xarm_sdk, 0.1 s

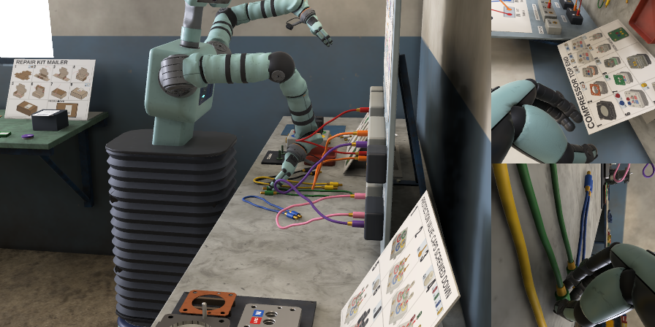R 365 -209 13, -62 -12 -77, 4 -99 12, 9, tips 12 29 104, 18 51 106, 3 49 105. L 474 461 387, 58 21 -79, -34 94 0, 27, tips 13 -19 104, 18 -59 105, 3 -59 105. Base. Camera 656 -2154 659, -18 94 -28, 98 19 -2
right.set_servo_cartesian([365.3, -209.4, 13.4, 171.1, 38.6, -3.2])
right.set_gripper_position(91)
right.move_thumb(12.4, 28.6, 104.2)
right.move_index(17.8, 50.6, 105.6)
right.move_middle(3.4, 49.0, 104.9)
left.set_servo_cartesian([474.1, 461.1, 386.7, -179.7, 38.2, -159.8])
left.set_gripper_position(285)
left.move_thumb(12.7, -19.5, 104.3)
left.move_index(17.7, -59.3, 105.1)
left.move_middle(3.3, -58.9, 105.3)
base.move(0.0, 0.0, 0.0)

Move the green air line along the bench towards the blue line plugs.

right.set_servo_cartesian([365.5, -209.4, 13.0, 171.1, 38.6, -3.2])
right.set_gripper_position(0)
right.move_thumb(14.2, 40.5, 100.3)
right.move_index(17.3, 42.2, 102.6)
right.move_middle(3.3, 44.7, 103.1)
left.set_servo_cartesian([474.3, 461.0, 386.6, -179.8, 38.2, -159.8])
left.set_gripper_position(288)
left.move_thumb(13.0, -18.7, 104.2)
left.move_middle(3.4, -59.1, 105.3)
base.move(0.0, -0.1, 0.0)
